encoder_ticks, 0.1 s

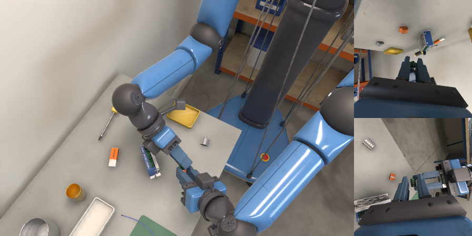R joints 10 14 92 46 -104 23, 532 -135 133, 8 70 -71, 31 66 68, 24. L joints -17 46 31 53 -92 -130, 554 -117 120, -40 -71 -58, 70 -64 32, 19. Torso joints 757. Camera 740 -38 812, -41 -23 -89, -49 87 0
2159,2208,3099,2572,868,2309,24,1853,2574,2400,2651,1001,567,19,757

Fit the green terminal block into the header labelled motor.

2159,2209,3099,2573,868,2309,0,1853,2574,2399,2651,1001,567,0,757
